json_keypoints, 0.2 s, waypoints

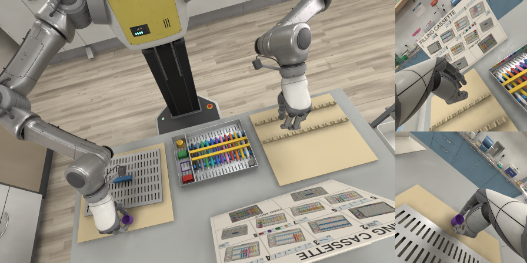R 744 -236 32, 0 0 -100, 100 1 0, 12, tips 15 30 134, 16 69 135, 7 47 78, -11 44 69. L 593 343 152, 1 -1 -100, -100 1 -1, 15, tips 16 -35 135, 26 -66 136, 7 -67 136, -11 -44 71. Base. Camera 882 85 721, -50 -2 -87, 21 97 -15
{"right": {"points": [743.6, -236.1, 151.8, 727.9, -236.5, 31.7, 760.2, -236.2, 31.8], "thumb": [15.1, 29.8, 134.5], "index": [16.4, 69.3, 135.4], "middle": [7.0, 47.3, 77.9], "ring": [-10.9, 43.6, 69.5]}, "left": {"points": [592.2, 343.5, 271.8, 575.5, 342.8, 151.7, 610.9, 342.6, 152.0], "thumb": [16.0, -35.1, 134.5], "index": [25.9, -66.4, 135.6], "middle": [7.2, -66.9, 135.9], "ring": [-10.5, -43.7, 70.8]}, "base": [0.0, 0.0, 0.000]}

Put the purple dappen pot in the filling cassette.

{"right": {"points": [743.4, -236.1, 158.8, 733.9, -236.5, 38.7, 753.9, -236.3, 38.8], "thumb": [16.1, 43.8, 130.5], "index": [18.4, 57.3, 132.4], "middle": [7.0, 47.3, 74.9], "ring": [-10.9, 43.7, 66.5]}, "left": {"points": [592.3, 343.3, 271.9, 575.5, 342.7, 151.7, 611.1, 342.5, 152.0], "thumb": [15.9, -34.6, 133.8], "ring": [-10.5, -43.8, 70.6]}}
